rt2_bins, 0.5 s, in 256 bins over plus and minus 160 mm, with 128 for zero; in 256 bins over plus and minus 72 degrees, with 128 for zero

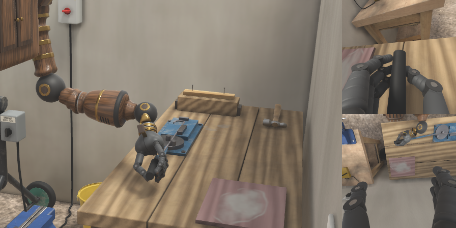R 666 22 638, 0 0 -100, 0 100 0, 126, tips 0 -75 145, 23 74 147, 0 74 147, -23 74 147. L 571 19 76, 32 -76 -57, -92 -11 -37, 13, tips 0 16 145, 23 -21 147, 0 -14 147, -23 -6 147. Camera 944 -1423 728, -21 93 -30, 97 23 4

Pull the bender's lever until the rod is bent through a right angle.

0 128 128 128 128 128 128 0 128 128 128 128 128 128 128 128 128 128 128 128 128 128 128 128 128 128 255 128 114 122 128 137 125 128 136 125 128 134 125
